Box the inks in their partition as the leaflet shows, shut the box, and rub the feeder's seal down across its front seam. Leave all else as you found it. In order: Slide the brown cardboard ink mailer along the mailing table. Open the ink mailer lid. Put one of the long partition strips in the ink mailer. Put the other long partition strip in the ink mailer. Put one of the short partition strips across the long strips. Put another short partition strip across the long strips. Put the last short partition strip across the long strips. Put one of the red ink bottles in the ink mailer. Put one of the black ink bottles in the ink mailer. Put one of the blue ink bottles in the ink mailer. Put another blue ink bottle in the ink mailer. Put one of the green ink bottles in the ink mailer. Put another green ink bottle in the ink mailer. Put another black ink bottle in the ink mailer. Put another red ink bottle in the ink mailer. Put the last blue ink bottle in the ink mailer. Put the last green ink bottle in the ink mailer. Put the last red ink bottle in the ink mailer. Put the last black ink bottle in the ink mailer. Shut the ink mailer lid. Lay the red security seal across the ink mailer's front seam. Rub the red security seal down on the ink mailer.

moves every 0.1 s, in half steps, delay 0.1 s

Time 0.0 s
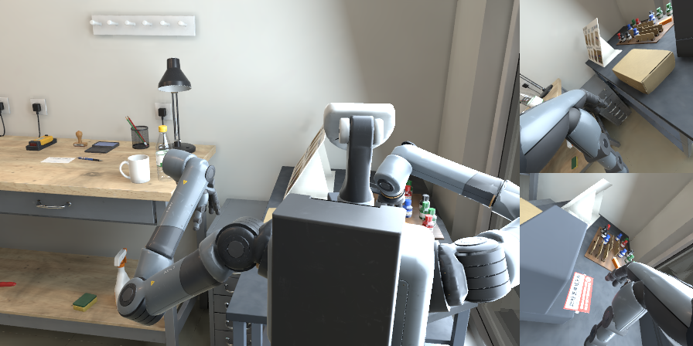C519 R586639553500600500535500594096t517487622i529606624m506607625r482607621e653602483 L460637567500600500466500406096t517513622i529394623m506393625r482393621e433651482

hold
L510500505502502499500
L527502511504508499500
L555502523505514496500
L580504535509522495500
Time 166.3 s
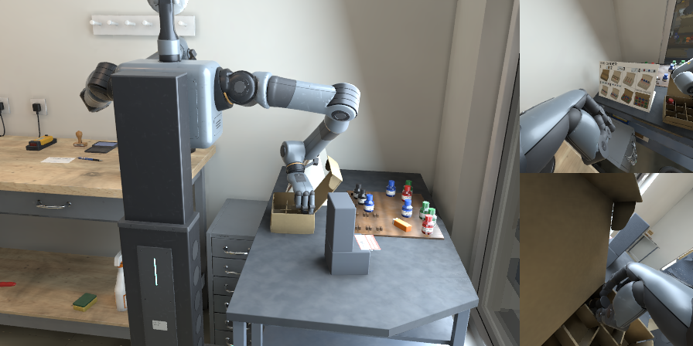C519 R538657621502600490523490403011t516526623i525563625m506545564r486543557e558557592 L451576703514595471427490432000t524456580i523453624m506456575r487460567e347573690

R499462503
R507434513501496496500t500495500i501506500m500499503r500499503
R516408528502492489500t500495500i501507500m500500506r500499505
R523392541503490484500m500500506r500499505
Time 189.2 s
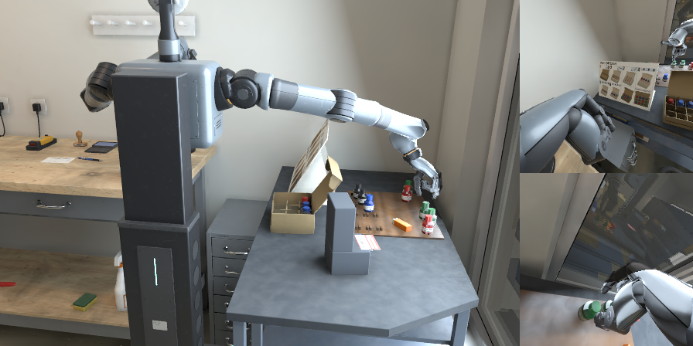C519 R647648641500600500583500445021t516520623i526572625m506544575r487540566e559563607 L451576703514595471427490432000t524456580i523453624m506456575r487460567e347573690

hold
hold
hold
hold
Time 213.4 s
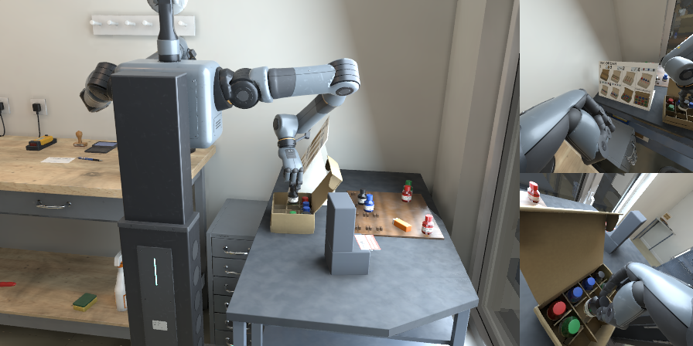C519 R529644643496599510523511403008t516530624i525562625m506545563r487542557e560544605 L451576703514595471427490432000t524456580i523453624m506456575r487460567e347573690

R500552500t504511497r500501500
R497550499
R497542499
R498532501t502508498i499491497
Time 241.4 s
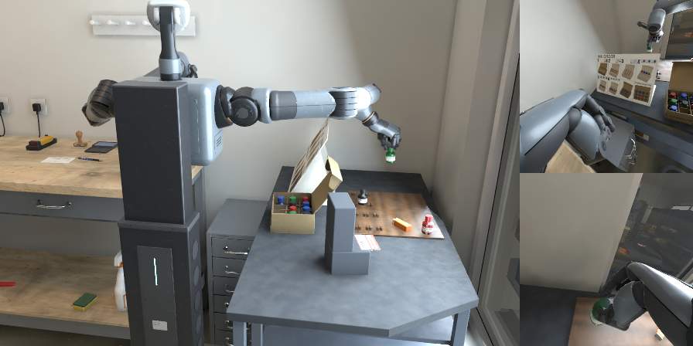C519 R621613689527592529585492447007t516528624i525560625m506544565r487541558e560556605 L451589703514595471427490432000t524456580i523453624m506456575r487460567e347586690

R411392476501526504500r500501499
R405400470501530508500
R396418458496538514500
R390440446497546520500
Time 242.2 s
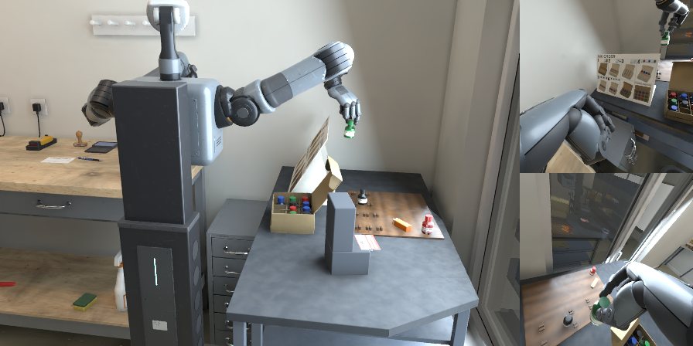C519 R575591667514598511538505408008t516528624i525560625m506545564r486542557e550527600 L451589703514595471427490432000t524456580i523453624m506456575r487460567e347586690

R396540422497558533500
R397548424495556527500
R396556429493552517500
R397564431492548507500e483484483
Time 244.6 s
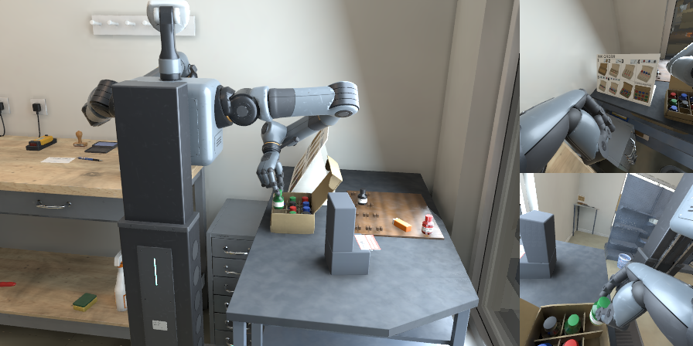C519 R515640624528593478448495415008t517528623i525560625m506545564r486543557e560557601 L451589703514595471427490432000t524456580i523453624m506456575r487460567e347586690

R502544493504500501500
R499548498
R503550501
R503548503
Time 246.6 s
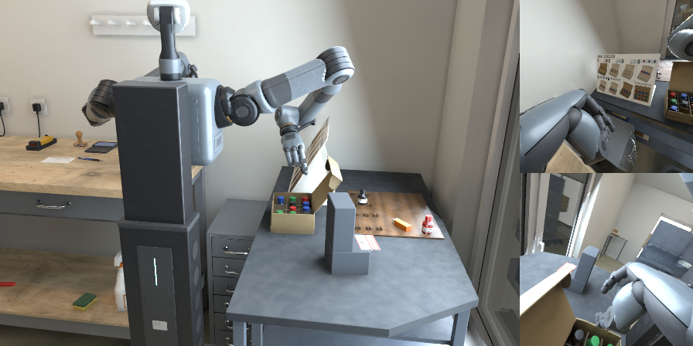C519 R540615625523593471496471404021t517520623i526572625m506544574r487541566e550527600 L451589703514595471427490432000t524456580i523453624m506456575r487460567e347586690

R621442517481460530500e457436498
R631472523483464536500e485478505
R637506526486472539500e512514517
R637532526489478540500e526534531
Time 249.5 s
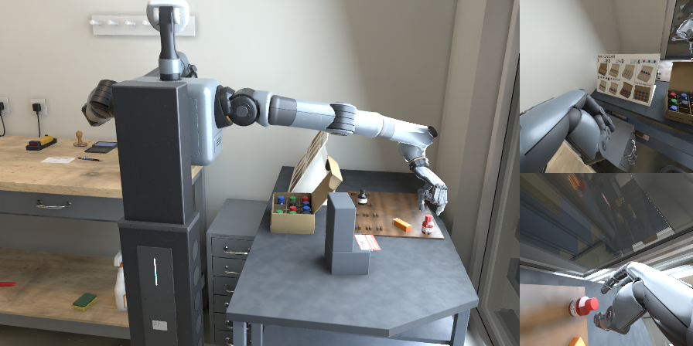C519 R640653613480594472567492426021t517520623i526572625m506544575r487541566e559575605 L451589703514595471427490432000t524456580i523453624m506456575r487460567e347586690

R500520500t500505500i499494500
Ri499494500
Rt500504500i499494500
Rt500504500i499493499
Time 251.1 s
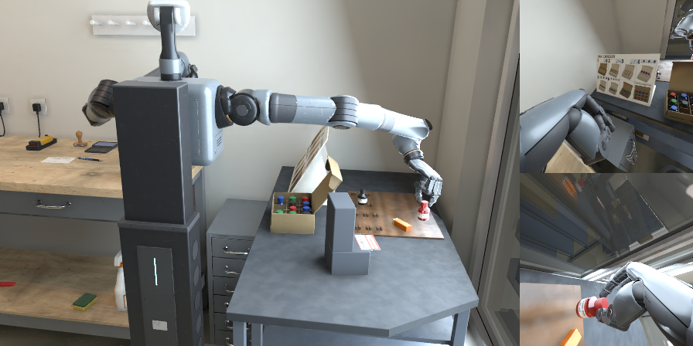C519 R633638617485594469564485425008t516528623i525560625m506544568r487541560e560558599 L452589702514595471427490432000t524456580i523453624m506456575r487460567e347586690

R419386540487510488500
R416390538488510491500m500500497r500501498
R406398533492508496500
R396406529496508501500
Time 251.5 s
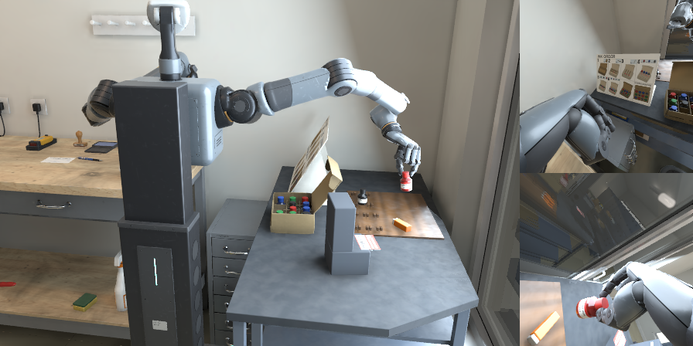C519 R613613626492592461558473423008t516528623i525560625m506544564r487542557e552531605 L451589703514595471427490432000t524456580i523453624m506456575r487460567e347586690

R385418524501510508500
R379432518503510516500
R374448509508508523500
R370464506514508529500e459460449
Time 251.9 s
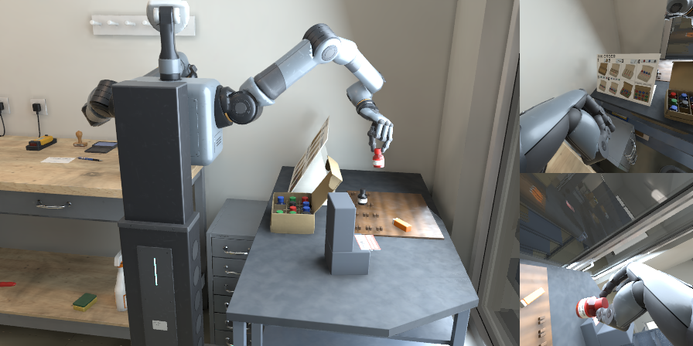C519 R590599630484592463556478420008t516528623i525560625m506544564r487542557e539513605 L451589703514595471427490432000t524456580i523453624m506456575r487460567e347586690

R366480505517508530500e477486430
R366494505517506530500e483498434
R366514511515506524500e495510449
R369532519511506519500e508516469
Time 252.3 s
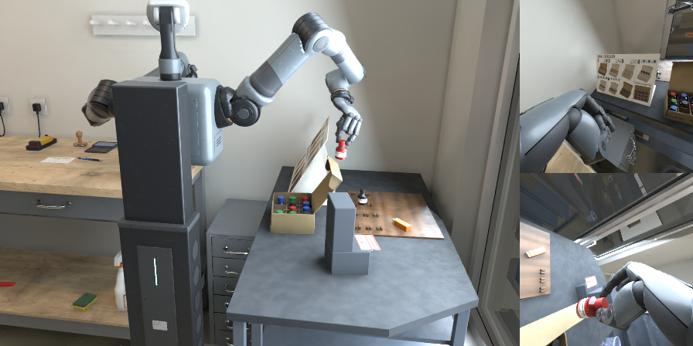C519 R561596631464590475554499416008t516528623i525560625m506544564r487542557e534511591 L451589702514595471427490432000t524456580i523453624m506456575r487460567e347586690

R378554528508506510500
R389574533504506499500
R408584535499504492500
R427586534498504488500
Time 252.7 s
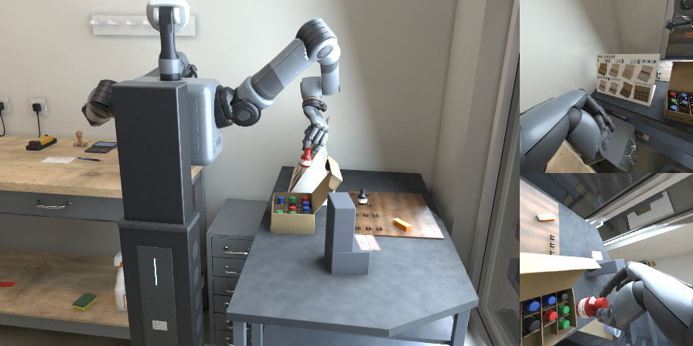C519 R533611637462590479551502414008t516528623i525560625m506544564r487542557e544520596 L451589703514595471427490432000t524456580i523453624m506456575r487460567e347586690

R438586535497504486500
R444582533497504486500e576680547
R445578530499504485500e544666552
R456566524500502487500t503510498m500501499r500501500e518614551
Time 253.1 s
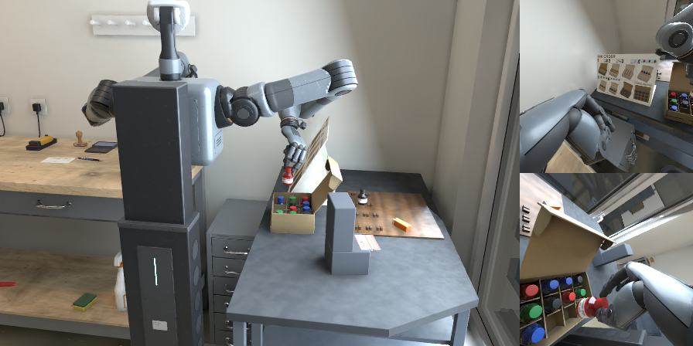C519 R523627643470593478549495413008t516528623i525560625m506544564r487542557e560555607 L452589703514595471427490432000t524456580i523453624m506456575r487460567e347586690

R471552514499502492500
R487528505
R496510499500500500500
hold
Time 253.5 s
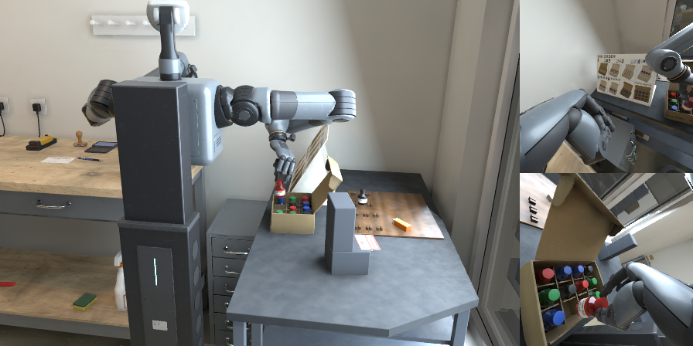C519 R518637646474594477548492413008t516528623i525560625m506545563r486543557e560565611 L451589703514595471427490432000t524456580i523453624m506456575r487460567e347586690

hold
hold
hold
R502518493
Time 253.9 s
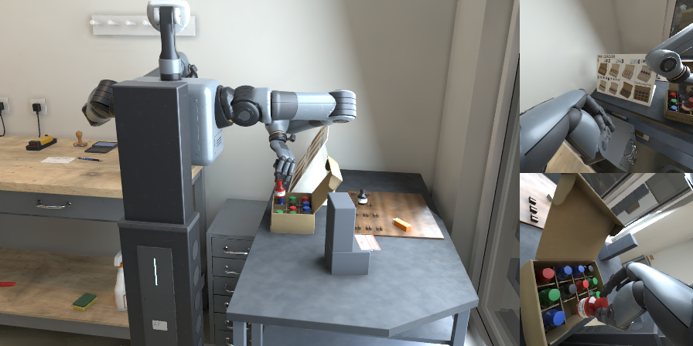C519 R518637646474594478548492413008t516528623i525560625m506545563r486543557e560565611 L451589703514595471427490432000t524456580i523453624m506456575r487460567e347586690

R504538488503500501500
R503548490
R501552497
R502554499
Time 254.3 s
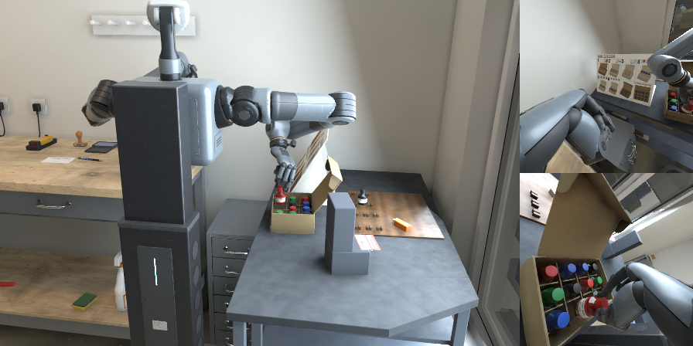C519 R518645644474594478548493413008t516528623i525560625m506545563r486543557e560569611 L451589702514595471427490432000t524456580i523453624m506456575r487460567e347586690

R503552501
R502544499
R500532500t502507499i499493498
R498516501t501503499i500498499
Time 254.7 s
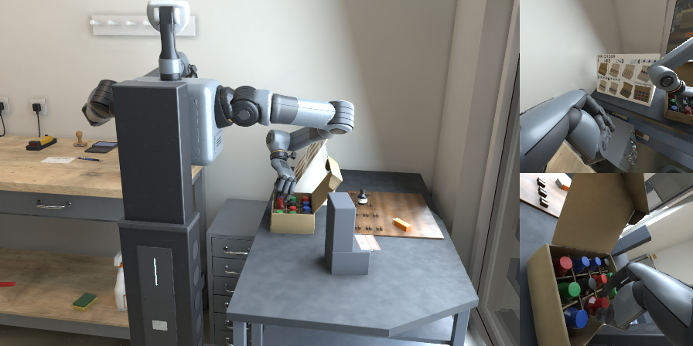C519 R519656644474594478548493413008t516528623i525560625m506545563r486543557e560575612 L451589703514595471427490432000t524456580i523453624m506456575r487460567e347586690

R497504503t500499500i500501500
R497498503t500499500i500501500
R497496503t500498500i500501500
R498480501t500498500i500502500
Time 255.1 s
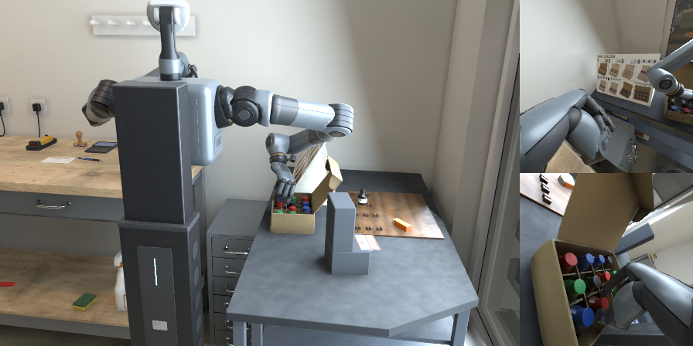C519 R518657645474594478548493413011t516526624i525562625m506545563r486543557e559576613 L451589703514595471427490432000t524456580i523453624m506456575r487460567e347586690

R500460500502500499500
R514430504504502494500t500494500i501509500m500499504r500499503
R531406508509504490500t501495500m500500506r500498506
R545388512514506486500m500500506r500498507
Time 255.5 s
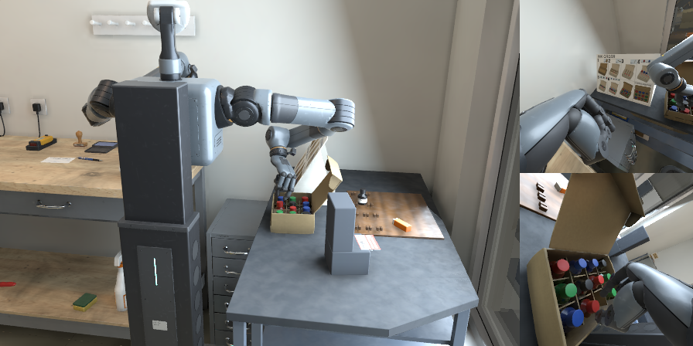C519 R520645646476595481547494412017t516522624i525568625m506544565r487542558e560564610 L451589703514595471427490432000t524456580i523453624m506456575r487460567e347586690

R553378513515506484500t500499500m500500506r500499505
R558374513515508484500m500500505r500499504
R559376511517508483500m500499504
R569384503518508485500
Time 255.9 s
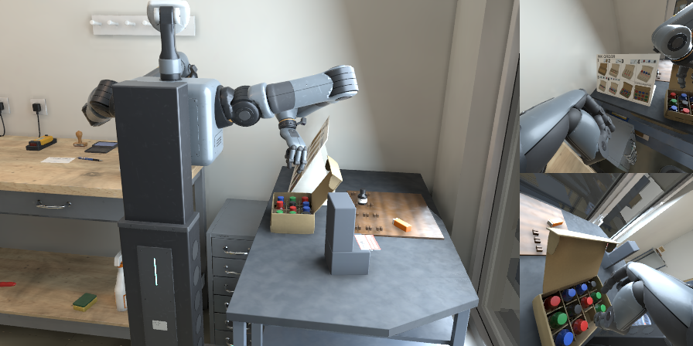C519 R532619649487599494542500409021t517520623i526572625m506544573r487540565e553534600 L451589703514595471427490432000t524456580i523453624m506456575r487460567e347586690

R581398495519508487500r500500501e412384432
R595438475518508491500m500500501e418422431
R605482456516506497500e443464435
R606530445509506501500e475492460
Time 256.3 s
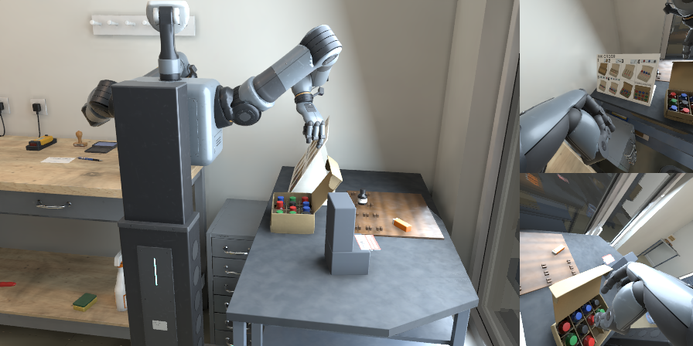C519 R551602646495599509537510408021t517520623i526572625m506544575r487540567e537515585 L451589703514595471427490432000t524456580i523453624m506456575r487460567e347586690

R603566451504506505500e504508492
R600586482497506503500e545534531
R594592520491508499500
R583590560485508495500
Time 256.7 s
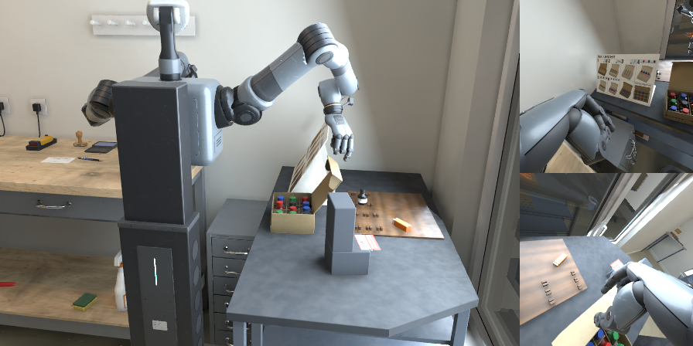C519 R572615639493599511532513406021t517520623i526572625m506544575r487540567e545522589 L451589702514595471427490432000t524456580i523453624m506456575r487460567e347586690

R571588587483510489500
R560582604483510487500
R554576610481510488500
R548572610481510488500
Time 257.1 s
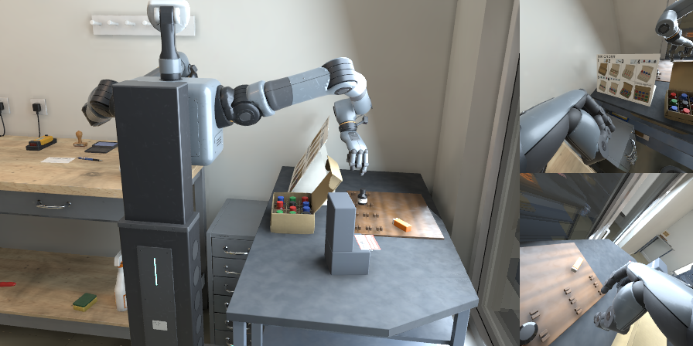C519 R589633658499600499526499403021t517520623i526572625m506544575r487540567e560554610 L451589703514595471427490432000t524456580i523453624m506456575r487460567e347586690

R539568603483508487500
R524558574488506489500
R510546541494502494500
R502528516
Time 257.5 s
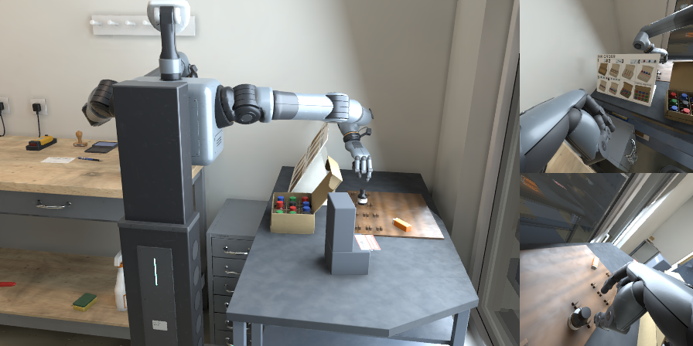C519 R597645676504599488520487403021t517520624i526572625m506544575r487540567e557572631 L451590703514595471427490432000t524456580i523453624m506456575r487460567e347586690

hold
R497502499501500497500
hold
hold
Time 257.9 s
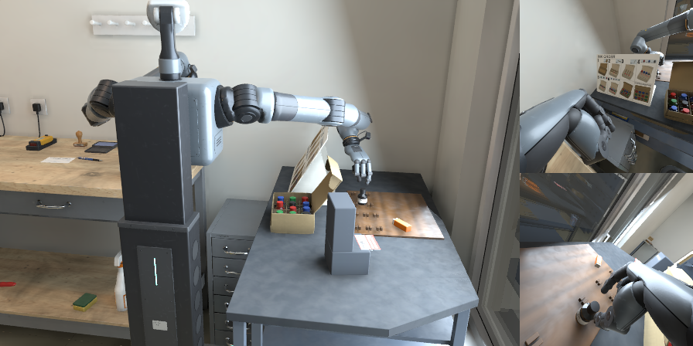C519 R597648676506599487520486403021t517520623i526572625m506544575r487540567e556573632 L451589702514595471427490432000t524456580i523453624m506456575r487460567e347586690

hold
hold
hold
R500518500
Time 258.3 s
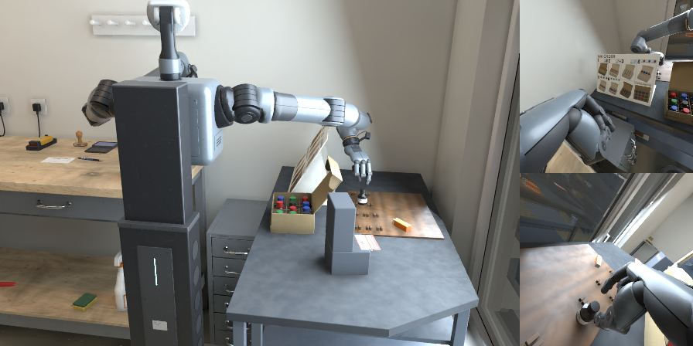C519 R597648676506599487520487403021t517520623i526572625m506544575r487540567e556573632 L451589703514595471427490432000t524456580i523453624m506456575r487460567e347586690

R503534501500502500500
R502538499
R500532500t500503500i500497500
R500520500t500505500i499495500
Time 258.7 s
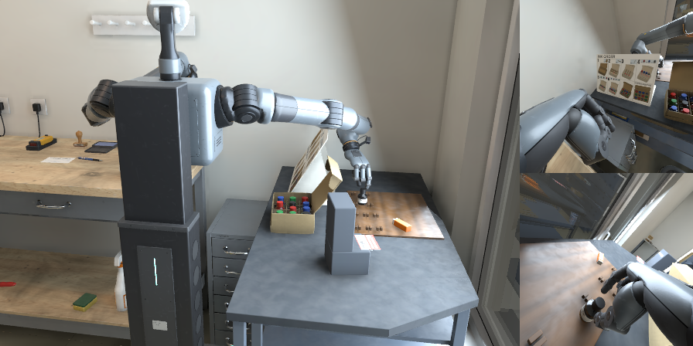C519 R597654676506599487519486403021t517520624i526572625m506544575r487540567e555577635 L451589703514595471427490432000t524456580i523453624m506456575r487460567e347586690

Rt500505500
Rt500504500i499495500
Rt500504500i499495500
Rt500504500i499495500
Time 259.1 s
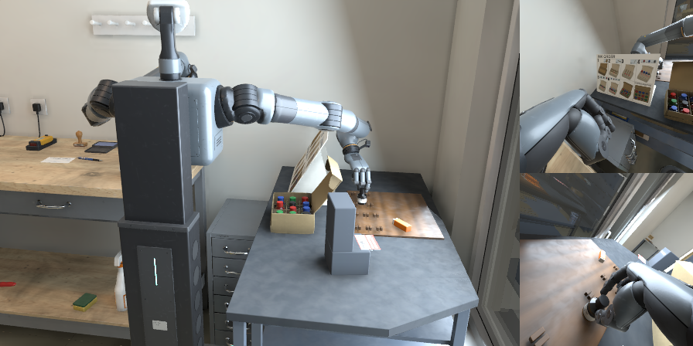C519 R597656676506599487519487403012t517526624i525566625m506544575r487540567e554577635 L451589703514595471427490432000t524456580i523453624m506456575r487460567e347586690

Rt500504500i499495500
Rt501500500i500499500
Rt501504499i500495498m500500499r500500499
Rt501508498i499492497m500500497r500500497
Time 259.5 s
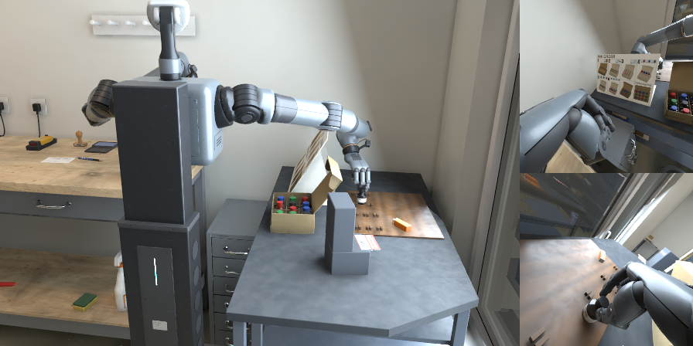C519 R597656676506599487519487403009t517527624i525563625m506544575r487540567e554577635 L451589703514595471427490432000t524456580i523453624m506456575r487460567e347586690

R500496500t501510497i499490496
R500478500i499491497m500500497r500500497
R506458498504500501500t501510497i499491497m500500497r500500497
R530446489528502501500t502510498m500500497r500500497
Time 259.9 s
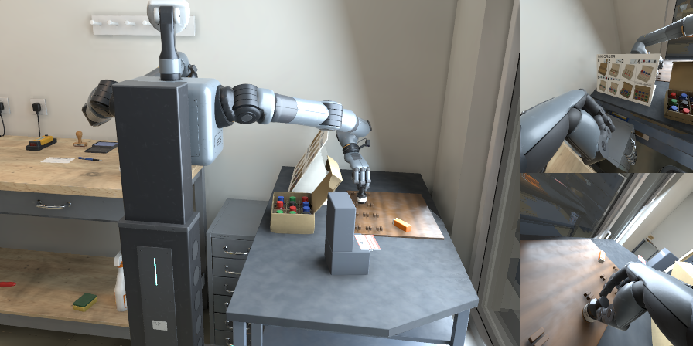C519 R597653677506599488519487403007t516529623i525561624m506544571r487540563e556575633 L451589703514595471427490432000t524456580i523453624m506456575r487460567e347586690

R556444478551506501500m500500497r500500497
R573440472568508501500
R574438469577508502500m500500497r500501497
R551426469570508505500
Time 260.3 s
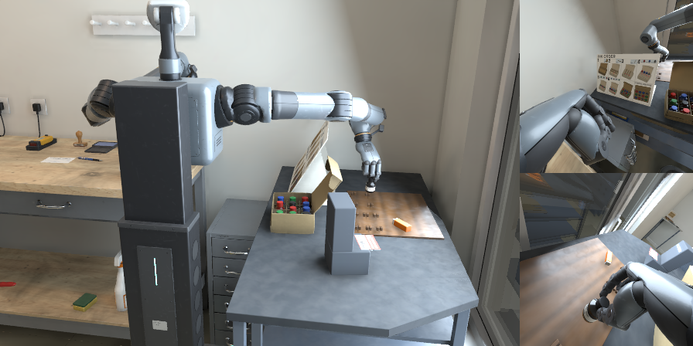C519 R610641674505596527515526405007t515529623i525561624m506544568r487540560e560559610 L451589703514595471427490432000t524456580i523453624m506456575r487460567e347586690

R515414471556508508500m500500497r500501498
R463408473532506512500
R419410474505504515500e450380473
R391420475487502517500t503510498m500501498r500501499 L496500501
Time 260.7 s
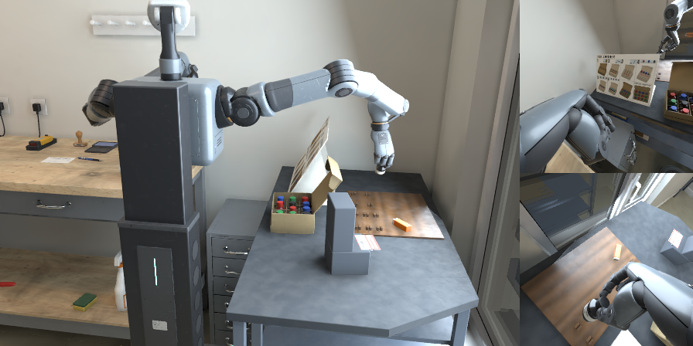C519 R608623668502583556508555417007t516529623i525561624m506544565r487541557e552532599 L452589702514595471427490432000t524456580i523453624m506456575r487460567e347586690

R383428476477500519500
R382434474471500519500 L502500499
R381436475469498520500
R379436477469498520500
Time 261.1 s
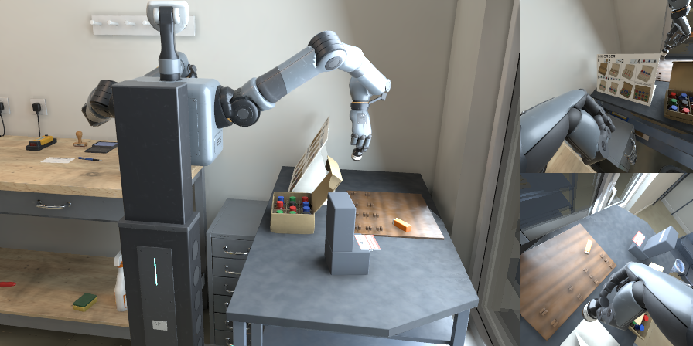C519 R580606662490592538501539408008t516529623i525561624m506545563r486542557e543519597 L451589703514595471427490432000t524456580i523453624m506456575r487460567e347586690

R377436478469498520500e480478490
R375442477468498518500e489490487
R375454472469500515500
R375482464467500509500
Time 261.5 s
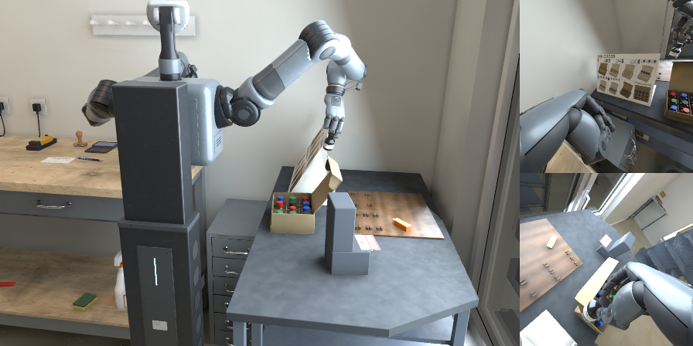C519 R556595657480596520499520402008t516529623i525561624m506545563r486542556e539514595 L451589703514595471427490432000t524456580i523453624m506456575r487460567e347586690

R375516459469500503500
R389556457473500495500e526524512
R409586454476500487500e548548521
R429604455483500483500e558564532
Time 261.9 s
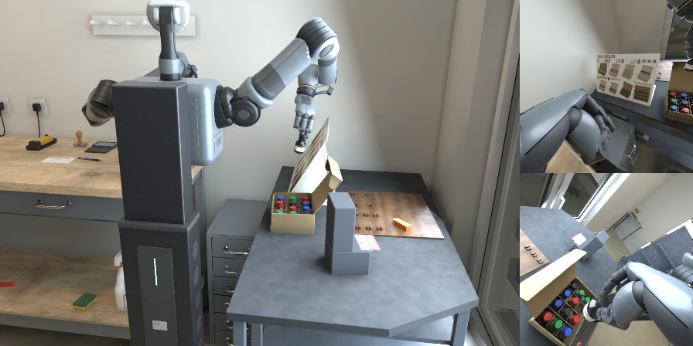C519 R531602647482598499498499400008t516529623i525561624m506545563r486542556e543518598 L451589702514595471427490432000t524456580i523453624m506456575r487460567e347586690

R445608460487500481500
R456600465490502482500
R461590467492502484500e565678503
R465582472493502486500e538656506
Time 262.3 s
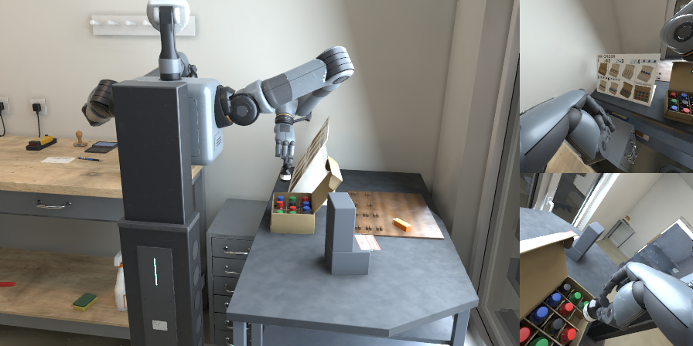C519 R520625638496599489497489401008t516529623i525561624m506545563r486542556e558548602 L451590703514595471427490432000t524456580i523453624m506456575r487460567e347586690

R471566483497500491500e514614510
R482548491498500494500e505572507
R492524496
hold
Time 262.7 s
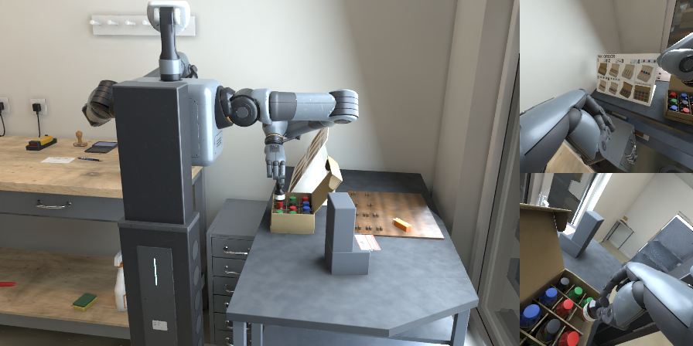C519 R515638635502599486496486401008t516529623i525561624m506545563r486542556e560565603 L451589703514595471427490432000t524456580i523453624m506456575r487460567e347586690

hold
hold
hold
R502516495507500502500
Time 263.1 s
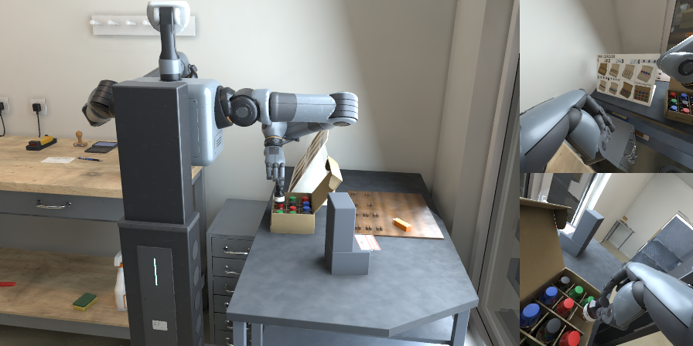C519 R516638634502599486496487401008t516529623i525561624m506545563r486542556e560565603 L451589702514595471427490432000t524456580i523453624m506456575r487460567e347586690

R505534490511500502500t504516495i499486495m500500501
R503544490509500501500t504519494i499483494
R501550497t504520494r500501500
R502552499i499482494
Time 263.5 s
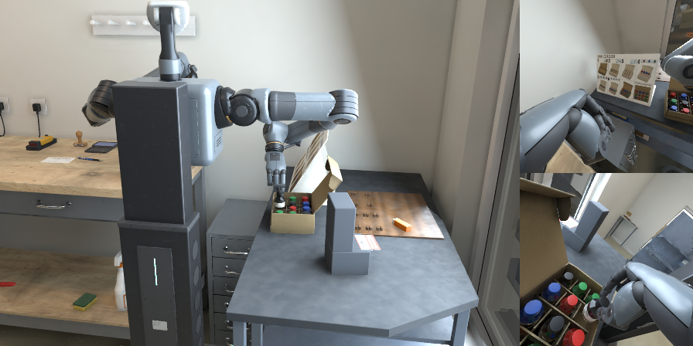C519 R516647633501600492496492400007t516530623i525561624m506545564r486542556e560566601 L451589702514595471427490432000t524456580i523453624m506456575r487460567e347586690

R504550501
R503542501
R500530500t504514496i499486495
R500516500t501505499i499495499
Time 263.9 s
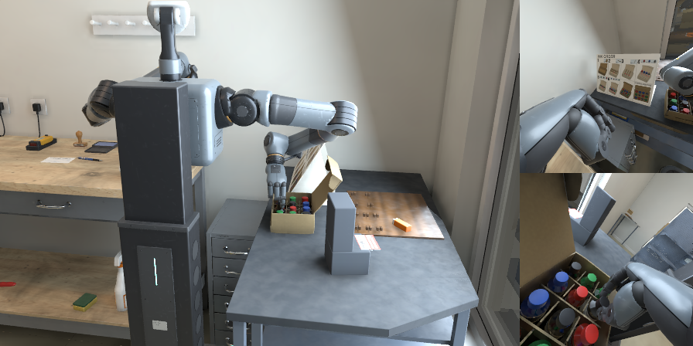C519 R517656633502600492496492400006t516530623i525561625m506545564r486543556e560574602 L451589703514595471427490432000t524456580i523453624m506456575r487460567e347586690

R498504501t500499500i500501500
Rt500499500i500501500
R499494503t500499500i500502500
R499482503t500498500i500502500
